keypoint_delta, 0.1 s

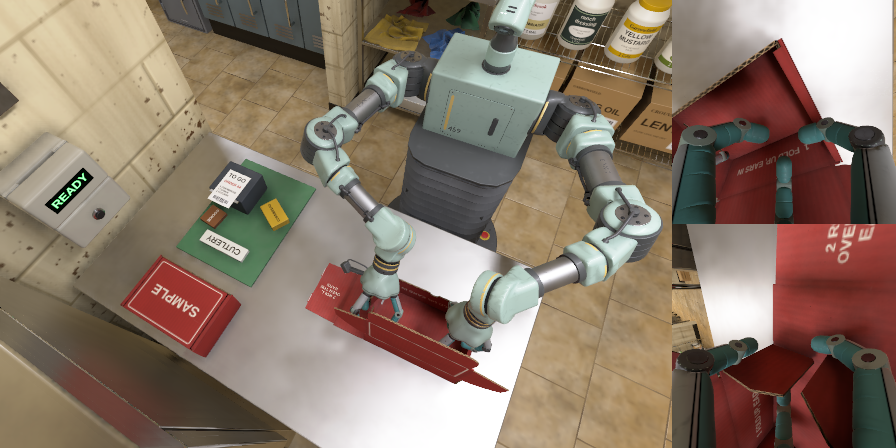R 20 947 251, -24 79 -56, 73 53 43, 70, tips 0 -41 146, 38 21 145, -38 22 146. L 204 901 185, -14 98 -11, 88 8 -46, 36, tips 0 25 132, 23 -13 133, -23 -13 133. Base. Camera 985, -6 88 48, 100 7 0

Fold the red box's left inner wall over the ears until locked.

R501468508491494494512508506t500498500i516513500m501500499 L503523496497503507489498511t500508508i500500500m500500500 B500500500
